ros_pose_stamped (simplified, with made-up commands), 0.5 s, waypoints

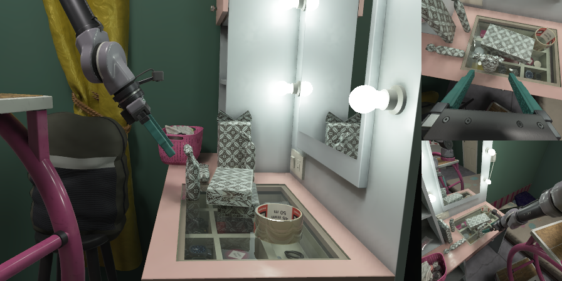R 506 363 133, 52 28 -81, 46 -89 -1, 80. Camera 861 -388 303, -31 93 -18, 95 32 2
pose: {position: {x: 0.5056, y: 0.3635, z: 0.1326}, orientation: {x: -0.924, y: -0.224, z: -0.301, w: 0.078}}
gripper: {position: 0.0800}

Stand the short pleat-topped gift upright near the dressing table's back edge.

pose: {position: {x: 0.5143, y: 0.3718, z: 0.1167}, orientation: {x: -0.922, y: -0.220, z: -0.309, w: 0.073}}
